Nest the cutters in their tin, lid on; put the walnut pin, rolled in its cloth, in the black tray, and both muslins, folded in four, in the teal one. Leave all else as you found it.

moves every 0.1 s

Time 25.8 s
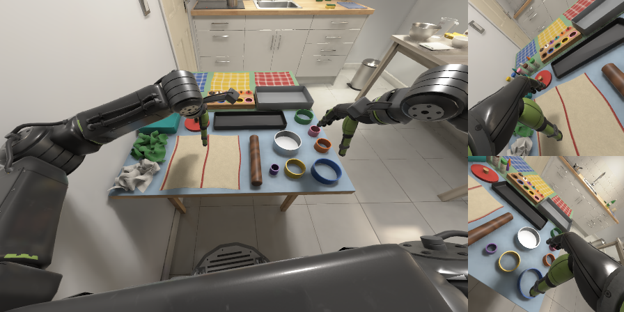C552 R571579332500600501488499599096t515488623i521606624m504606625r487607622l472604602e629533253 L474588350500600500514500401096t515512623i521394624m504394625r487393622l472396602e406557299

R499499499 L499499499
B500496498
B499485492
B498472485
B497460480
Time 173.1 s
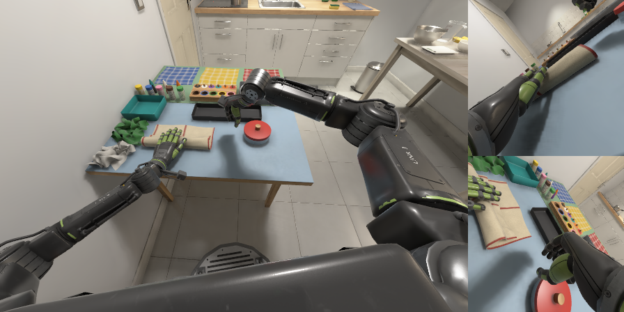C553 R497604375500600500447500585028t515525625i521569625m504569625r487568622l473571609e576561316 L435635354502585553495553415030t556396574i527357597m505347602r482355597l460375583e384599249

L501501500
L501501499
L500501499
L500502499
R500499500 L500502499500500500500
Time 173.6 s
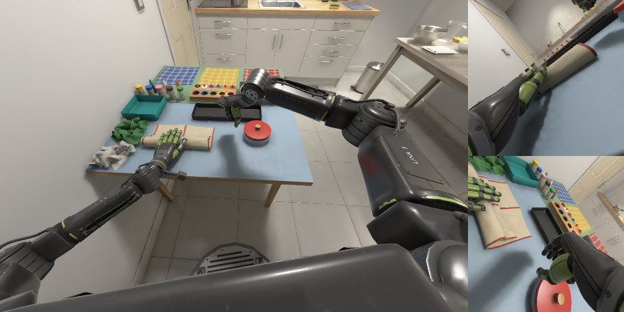C553 R497604375500600500447500585028t515525625i521569625m504569625r487568622l473571609e576561317 L435636354502585553495553416029t556396574i527357597m505347602r482355597l460375583e385600249

Lt499500501
hold
hold
hold
L500501498t500501502
L500502497
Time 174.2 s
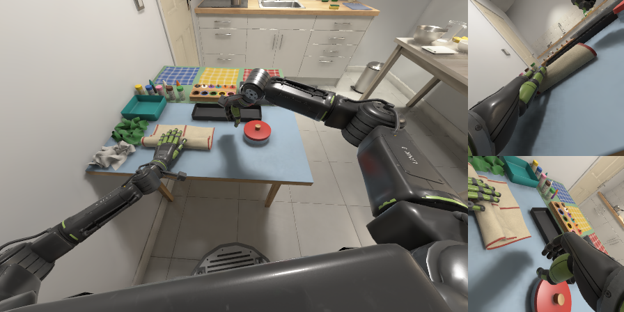C553 R497604375500600500447500585028t515525625i521569625m504569625r487568622l473571609e576561317 L435636354503584554495554416029t556396574i527357597m505347602r482355597l460375583e385600248

L500501495t501502502
L500501493t499501502
L500501492499500499500t500501502l500501501
L500501491
L500501489l500502502
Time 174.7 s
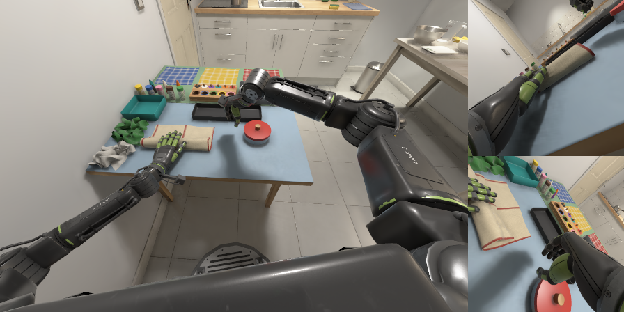C553 R497604375500600500447500585028t515525625i521569625m504569625r487568622l473571609e576561317 L435636351504585553496553416030t556397576i527357597m505347602r482355597l460374582e384600246

L500501488500499499500t499499499l500504504
L499501488l500505505
L499502488499500499500t501500499l500505505
L500503488498500498500t501500499l499505506
L500503488t500500499l499506506
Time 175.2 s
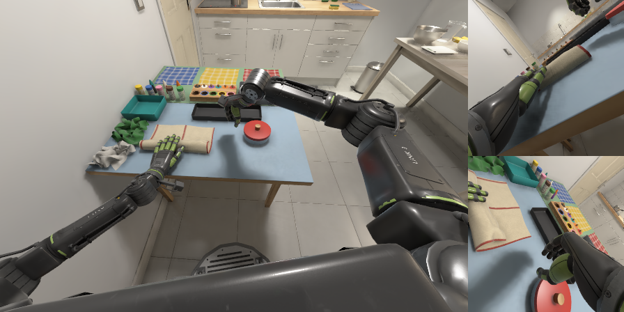C553 R497604375500600500447500585028t515525625i521569625m504569625r487568622l473571609e576561317 L435636346504584554496554416030t556396575i527357597m505347602r482355597l461375582e382600241

L499503489l499506507
L500503491499499498500l499506507
L500503493
L500503494498500498500l499506506
L499503495
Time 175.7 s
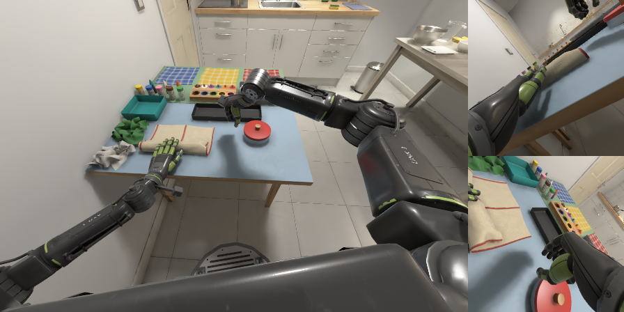C553 R497604375500600500447500585028t515525625i521569625m504569625r487568622l473571609e576561317 L435636341505584554497554416030t556396574i527356596m505347602r482355596l460377585e381600238

Lr500501501
hold
L500503499r500501502
Ll499503504
hold
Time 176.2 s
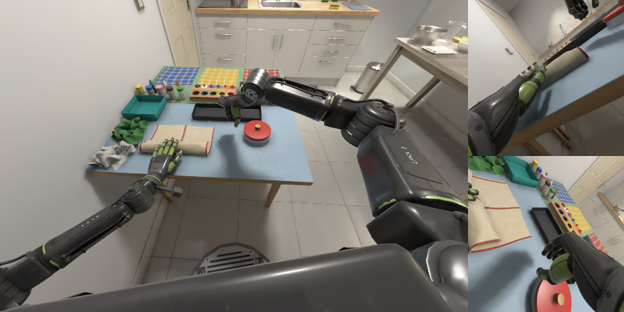C553 R496604375500600500447500585028t515525625i521569625m504569625r487568622l473571609e576561317 L435636340505584554497554416030t556396574i527356596m505347602r482354596l460378586e381600237

Lr501502502l500503503
Li500501502
Lr501503503
Li499502502
Ll500502502
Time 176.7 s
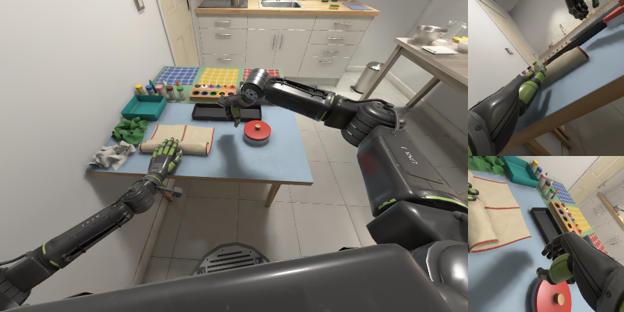C553 R497604375500600500447500585028t515525625i521569625m504569625r487568622l473571609e576561317 L435636340505584554497554416030t556396574i527356596m505347602r483354596l460378586e381600237

hold
Lr500503503
Li500502502
Ll500501502
Lr500503504
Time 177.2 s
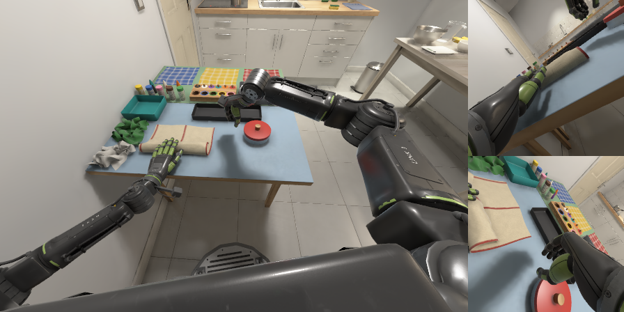C553 R497604375500600500447500585028t515525625i521569625m504569625r487568622l473571609e576561317 L435636340505584554497554416030t556396574i526356596m505347602r483355596l460378586e381600237

Ll500501501
hold
hold
Lr500504504
hold
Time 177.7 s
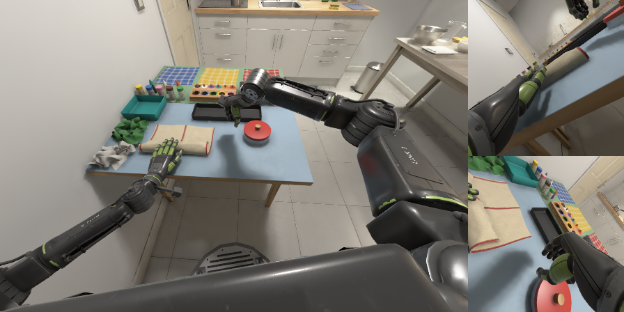C553 R497604375500600500447500585028t515525625i521569625m504569625r487568622l473571609e576561317 L435636340505584554498554416030t556396574i526356596m505347602r483354597l460377585e381600237

Lr500504505l500501501
hold
Li501502503r500505505
hold
hold
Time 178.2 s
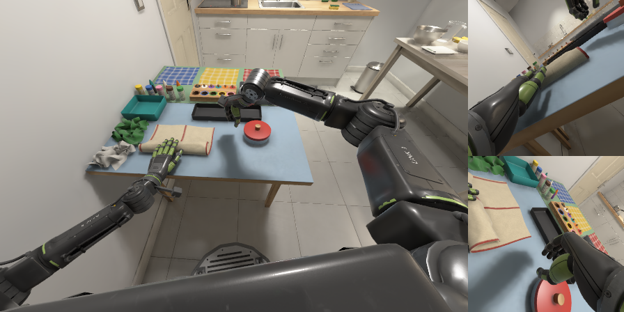C553 R497604375500600500447500585028t515525625i521569625m504569625r487568622l473571609e576561317 L435636340506584554498554416030t556396574i527356597m505347602r483355597l460377585e381600237

hold
hold
Li500502503r499505505
hold
L500503499r499505506
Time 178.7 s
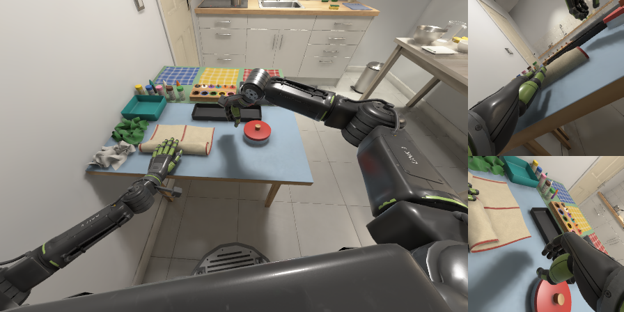C553 R497604375500600500447500585028t515525625i521569625m504569625r487568622l473571609e576561317 L435636340506584554498554416030t556396574i527356597m505347602r482355597l460378585e381600237

L500503500i499503502
L500503502
L500503503i499502501
L501503504
L501502506l500501501
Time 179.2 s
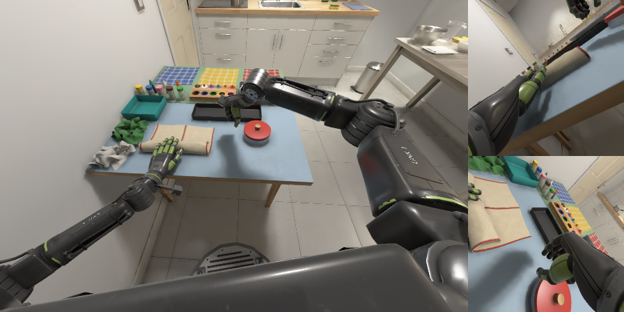C553 R497604375500600500447500585028t515525625i521569625m504569625r487568622l473571609e576561317 L435636342505584554497554416030t556396574i527357597m505347602r482355598l460377585e381600238

L501502508
L501502509i500500501
L501502509498500499500i500499499r500503503
L502502509
L502502510l501503504
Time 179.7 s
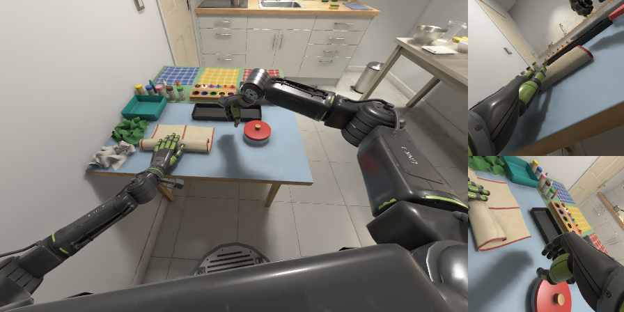C553 R497604375500600500447500585028t515525625i521569625m504569625r487568622l473571609e576561317 L435636347505584554498554416030t556396574i526358598m505347602r482357600l460376583e383601243

L502502510r501501501
L502502509r501500500l501504505
L502501509r501499499
L502501510r500498498l501505506
L502501510r500498497
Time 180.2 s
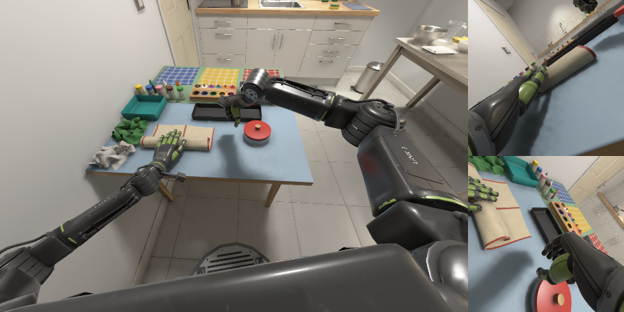C553 R497604375500600500447500585028t515525625i521569625m504569625r487568622l473571609e576561317 L435636353505584553498553415030t556396574i526357597m505347602r483357600l460376584e385601247

L501501509r500498498
L502502509l501504505
L502502510
L502502510t500500501l501504504
L502502510498500499500
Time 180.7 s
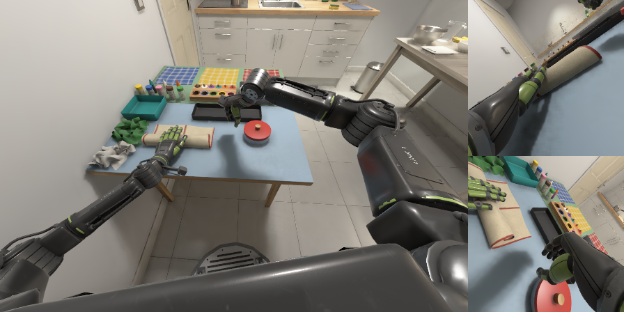C553 R497604375500600500447500585028t515525625i521569625m504569625r487568622l473571609e576561317 L436635359506584553498553416029t556396573i526357597m505347602r482355598l460378587e387602251

L502502509
L502502509l500501501
L502502510t500501502
L501502509l500499499
L501502508
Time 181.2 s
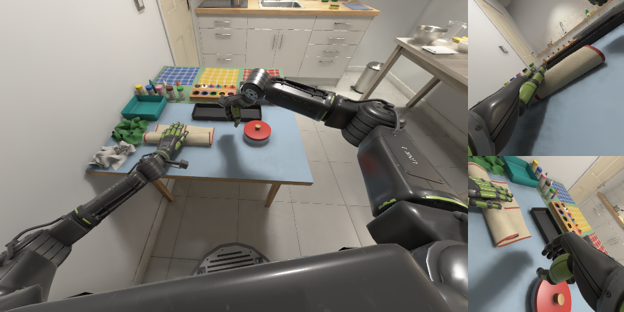C553 R497604375500600500447500585028t515525625i521569625m504569625r487568622l473571609e576561317 L436635364507585553499553415028t555395573i526357597m505347602r482355598l461380588e389601256

L501502506t501502503l500497497
L501502505
L501502503t502502503
L501503502
Lt502502503
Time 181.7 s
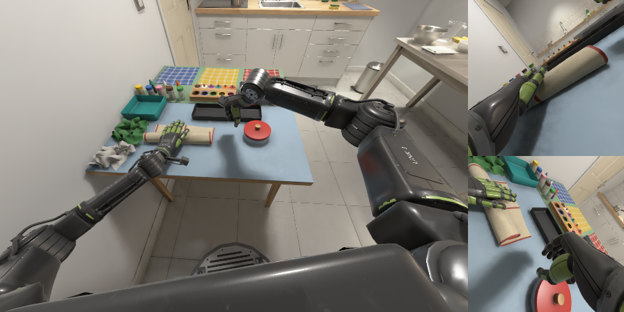C553 R497604375500600500447500585028t515525625i521569625m504569625r487568622l473571609e576561317 L436635368507585552499553415029t556396574i526357597m505347602r482355598l460377586e390601258

Lt501502503
hold
Lt498501503
Lt499502503
L500503500t500502503
L500502501t503503502
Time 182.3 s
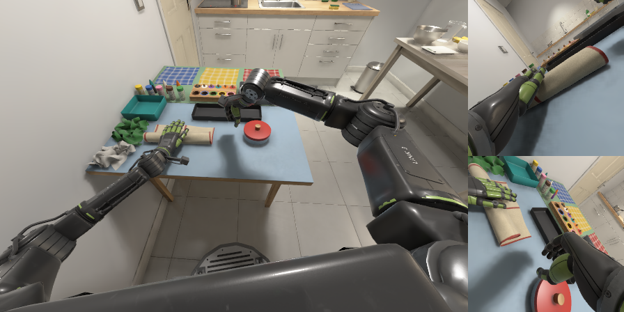C553 R497604375500600500447500585028t515525625i521569625m504569625r487568622l473571609e576561317 L436635368507585553499553415029t553396575i526357597m505347602r482355598l460377586e390601258

L501503502
L501503504
L502502506t501501502
L502502507t502502501
L502502509t502501501
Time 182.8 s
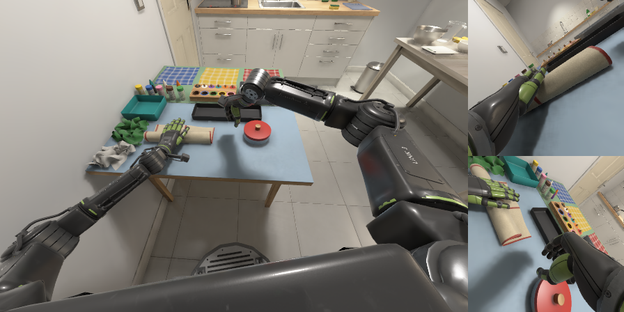C553 R497604375500600500447500585028t515525625i521569625m504569625r487568622l473571609e576561317 L436634371507585552499553415030t554396575i526357597m505347602r483355598l460377586e391601261

L502502511t503502501
L502502512
L502502511
L502502511t503501500
L502501512
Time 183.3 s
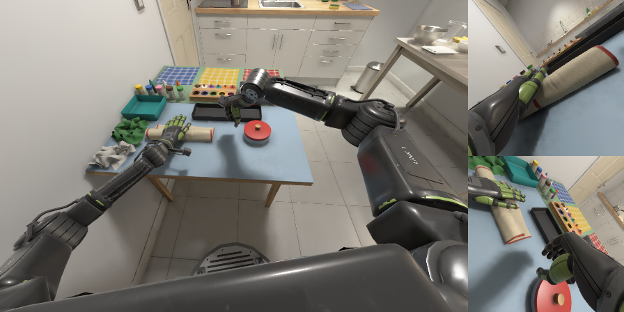C553 R497604375500600500447500585028t515525625i521569625m504569625r487568622l473571609e576561317 L437634377507585552499552415030t556397575i526357597m505347602r483355598l460377586e394600266

L502501512
L502501512
L502501512t500500501
L502502512
L501502511
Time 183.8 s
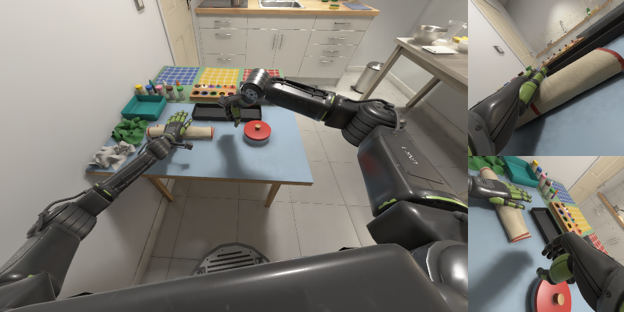C553 R497604375500600500447500585028t515525625i521569625m504569625r487568622l473571609e576561317 L437634384507585552499552415031t558397575i526357597m505347602r483355598l460377586e398599271

L500502511501500501500t498499500
L500502512t496498500
L500503512
L501502511
L501502509
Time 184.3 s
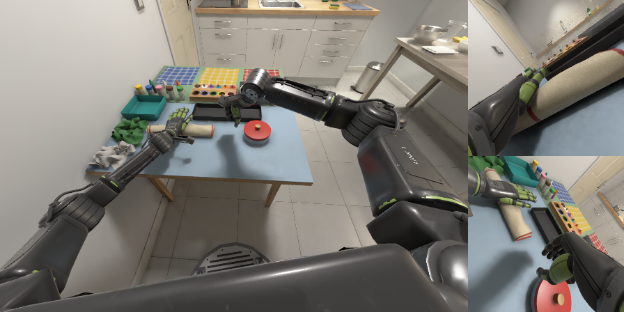C553 R497604375500600500447500585028t515525625i521569625m504569625r487568622l473571609e576561317 L437633391507585552498552415029t554396575i526357597m505347602r483355598l460377586e402597276

L501501507t502500499
L501501505
L502501504t502501499
L502501503t502501500
L501501501
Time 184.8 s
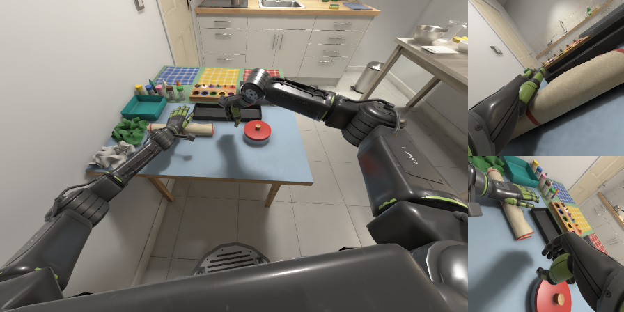C553 R497604375500600500447500585028t515525625i521569625m504569625r487568622l473571609e576561316 L437633394507585552498552415029t555396574i526357597m505347602r483355598l460377586e404596279

hold
hold
hold
L501501500
L501501501t499500500
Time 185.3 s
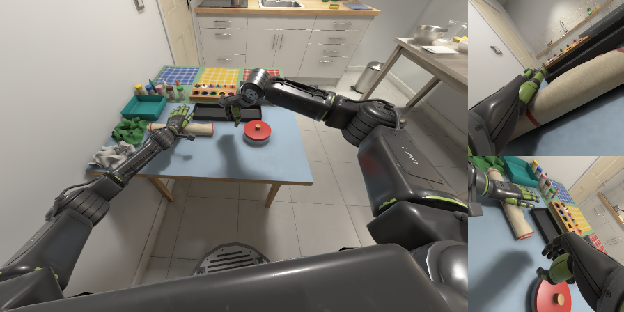C553 R497604375500600500447500585028t515525625i521569625m504569625r487568622l473571609e576561316 L437633394507585552498552415030t557396574i526357597m505347602r483355598l460377586e404596279

L501501503
L501501504
L502501506
L502501507500501500500
L502501509
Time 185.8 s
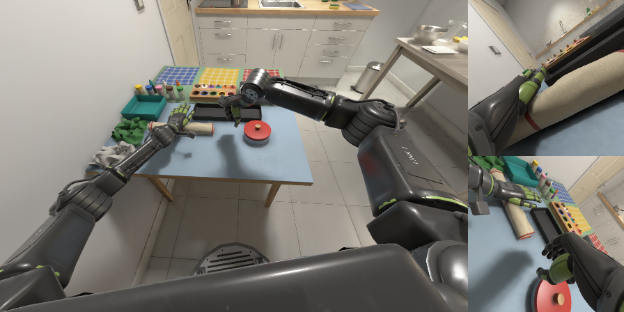C553 R497604375500600500447500585028t515525625i521569625m504569625r487568622l473571609e576561317 L438633397507585552498552415030t555396574i526357597m505347602r483355598l460377586e406594281

L501501510
L501501509
L501501509
L502501508
L502501507t500500501
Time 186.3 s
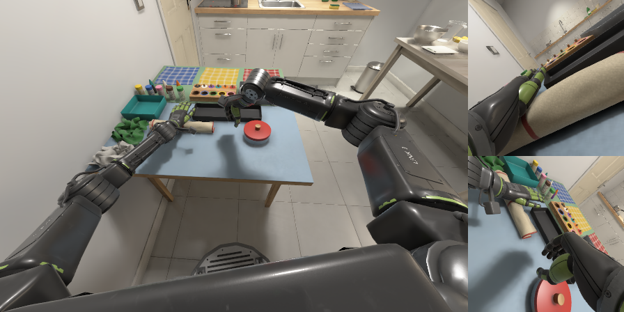C553 R497604375500600500447500585028t515525625i521569625m504569625r487568622l473571609e576561316 L438633403507585552498552415030t555396574i526357597m505347602r483355598l460377586e410591286

L501500505
L501500504
hold
L500500501
Lt501500499
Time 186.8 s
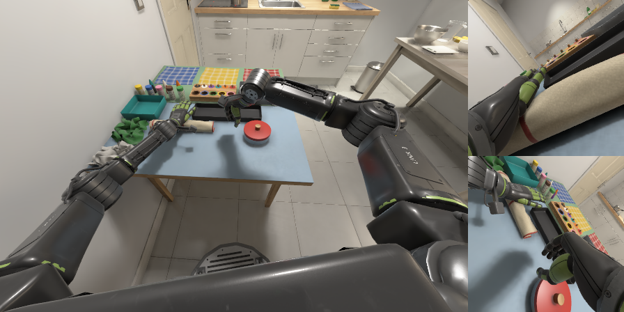C553 R497604375500600500447500585028t515525625i521569625m504569625r487568622l473571609e576561316 L438633405507585552498552415030t556396575i526357597m505347602r483355598l460377586e412590288

hold
Lt500500499
hold
L501498499
L501491499
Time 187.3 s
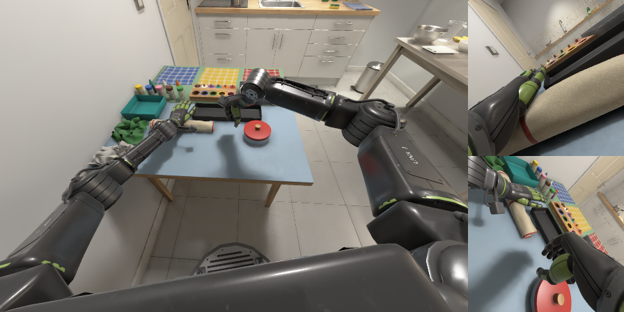C553 R497604375500600500447500585028t515525625i521569625m504569625r487568622l473571609e576561316 L438632405507585552498552415030t556396574i526357597m505347602r483355598l460377586e412590288

L500485499
L500481499t500500501
L501484499501500500500
L500490499
hold
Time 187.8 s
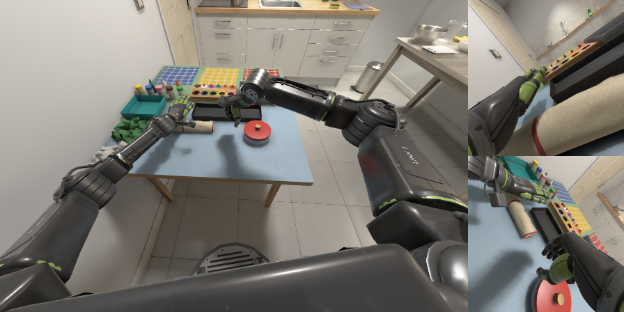C553 R497604375500600500447500585028t515525625i521569625m504569625r487568622l473571609e576561316 L438626405507585553498553415030t556396575i526357597m505347602r483355598l460377586e409588287

hold
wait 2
R502499497 L500497498
R505498495500501500500 L500495497499500501500
R509498493500502500500 L500493496497500501500
R512497491500502500500 L500490495496500501500
